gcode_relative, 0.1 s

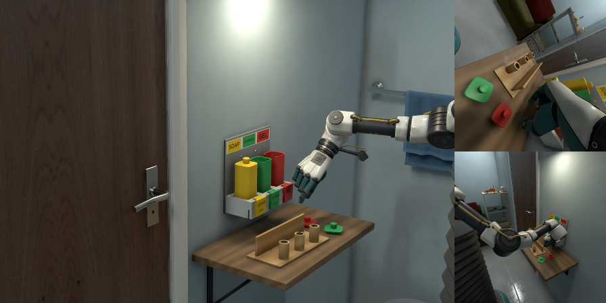R 465 -485 93, 34 -12 -93, 38 92 2, 20, tips 15 23 124, 15 71 125, 6 43 74, -10 40 66, -22 39 60. Base. Camera 523 1441 753, 9 -96 -26, -100 -9 1

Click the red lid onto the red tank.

G91 G1 X-1.9 Y-1.3 Z-12.6 A0.0 B0.1 C1.7 S19.9
